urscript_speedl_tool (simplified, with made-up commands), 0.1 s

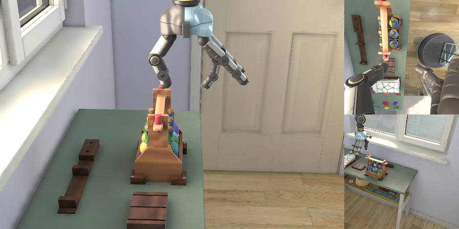R 36 381 1003, 3 100 5, 100 -2 -4, 69, tips 0 -47 176, 30 123 159, 0 45 178, -30 125 157. Base. Camera 670, 0 42 91, 100 -1 0

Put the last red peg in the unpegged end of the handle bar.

speedl(in_tool([0.000, 0.000, 0.000, 0.00, 0.00, 0.00]), a=5)
rq_move(138)
set_thumb([0.000, 0.000, 0.000])
set_index([0.000, 0.000, 0.000])
set_middle([0.000, 0.000, 0.000])
set_ring([0.000, 0.000, 0.000])
set_base([0.000, 0.000, 0.00])
